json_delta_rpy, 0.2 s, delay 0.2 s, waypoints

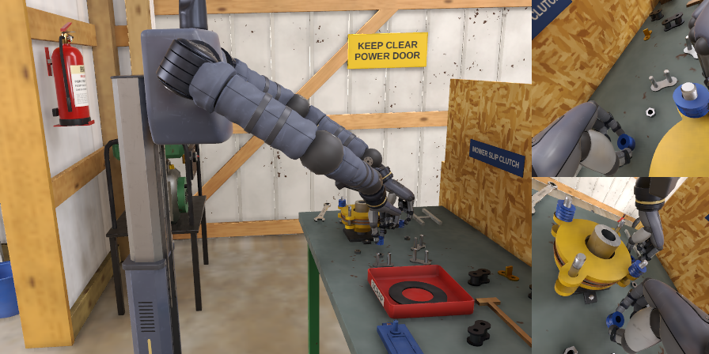R 553 87 41, -1 0 -100, 64 77 0, 9, tips 15 30 124, 16 64 125, 6 44 66, -10 41 58, -22 40 53. L 654 237 40, 1 0 -100, -90 43 -1, 9, tips 15 -30 124, 15 -64 125, 7 -44 65, -9 -41 58, -21 -41 53. Base. Camera 254 -1214 553, -3 97 -24, 100 2 -3

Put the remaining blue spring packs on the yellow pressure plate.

{"right": {"position": {"x": 0.0, "y": 0.0, "z": 80.0}, "grip": 0.00, "thumb": {"thumb_x": 0.7, "thumb_y": 7.5, "thumb_z": -1.9}, "index": {"index_x": 0.9, "index_y": -6.8, "index_z": -1.9}, "middle": {"middle_x": 0.0, "middle_y": 1.0, "middle_z": -2.6}, "ring": {"ring_x": -0.1, "ring_y": 0.3, "ring_z": -0.8}, "little": {"little_x": 0.0, "little_y": 1.2, "little_z": -2.4}}, "left": {"position": {"x": 0.0, "y": 0.0, "z": 80.0}, "rotation": {"roll": 0.2, "pitch": 0.1, "yaw": -0.4}, "grip": 0.00, "thumb": {"thumb_x": 0.8, "thumb_y": -7.8, "thumb_z": -1.8}, "index": {"index_x": 0.9, "index_y": 7.5, "index_z": -1.9}, "middle": {"middle_x": 0.0, "middle_y": -1.0, "middle_z": -2.0}, "ring": {"ring_x": -1.0, "ring_y": -1.0, "ring_z": -2.0}, "little": {"little_x": 0.0, "little_y": -0.9, "little_z": -1.5}}, "base": {"forward": -0.1, "left": 0.0, "turn_left": 0.0}}
